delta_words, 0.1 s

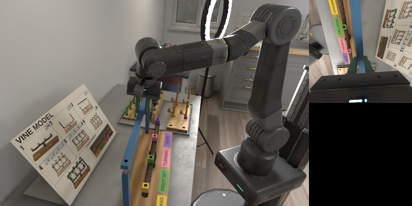R -28 404 633, -9 99 13, -99 -11 11, 20. Base. Camera 692, 2 51 86, 100 -4 0

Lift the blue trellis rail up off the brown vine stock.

R right 1 down 4 close 6 B500500500
